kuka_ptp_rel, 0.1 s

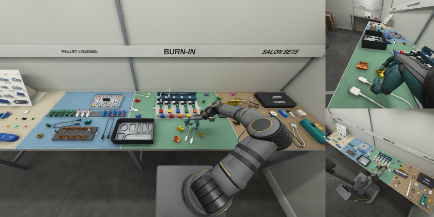R joints 60 54 49 96 5 67 -72, 406 -25 68, -49 25 -84, 46 89 0, 14, tips 14 20 90, 14 58 92, 5 36 62. Torso joints 548. Base. Head 0 48. Camera 19 158 698, 67 0 -74, 0 -100 0

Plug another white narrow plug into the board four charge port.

PTP_REL {A1 -0.06, A2 0.15, A3 -0.11, A4 -0.04, A5 -0.06, A6 -0.09, A7 -0.08}
GRIP(14.3)
